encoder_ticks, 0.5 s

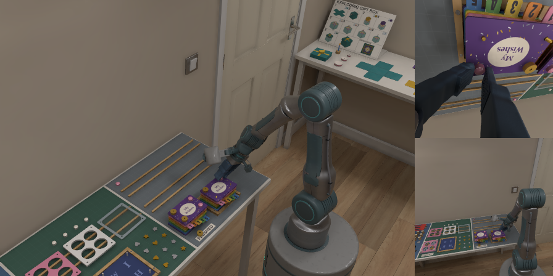R joints 28 4 141 57 22 -47, 426 -124 884, 47 10 -88, 45 83 34, 18. Torso joints 58. Base. Camera 90 1227 2148, 22 -76 -61, -95 -31 4
2367,2094,3651,2692,2296,1515,18,58,0,0,2048

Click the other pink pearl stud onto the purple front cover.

2294,2112,3552,2538,2317,1735,18,58,0,0,2048
